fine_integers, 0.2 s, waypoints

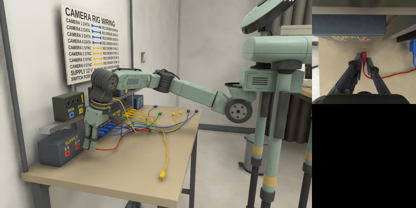R 756 337 52, 27 0 -96, 0 -100 0, 13. Base. Camera 336 999 381, 25 -94 -23, -97 -26 0
75554,33658,5199,-31095,4,-4335,1303,0,0,0

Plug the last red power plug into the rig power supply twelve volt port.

75570,33678,5181,-31071,19,-4425,0,2,0,0
